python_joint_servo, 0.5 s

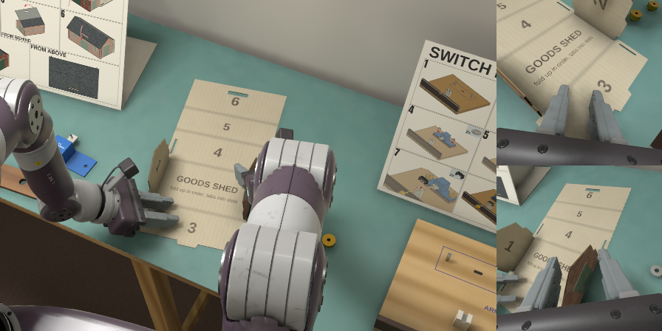R joints -7 39 61 64 135 39 25, 550 -32 958, 59 52 -62, 57 -81 -13, 50. L joints 12 58 46 77 115 50 -2, 462 113 880, 44 -62 -65, -82 -58 0, 29. Torso joints 861. Base. Camera -139 -263 2082, 52 18 -84, 30 -95 -3
right.servo_j([-0.117, 0.678, 1.059, 1.114, 2.349, 0.673, 0.434])
right.gripper.move(0.050)
left.servo_j([0.204, 1.013, 0.807, 1.342, 2.000, 0.879, -0.031])
left.gripper.move(0.029)
torso.move(0.861)
base.move(0.000, 0.000, 0.000)

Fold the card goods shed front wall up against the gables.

right.servo_j([-0.182, 0.654, 0.920, 1.167, 2.097, 0.571, 0.565])
right.gripper.move(0.033)
left.servo_j([0.229, 0.955, 0.725, 1.406, 1.651, 0.787, 0.016])
left.gripper.move(0.047)
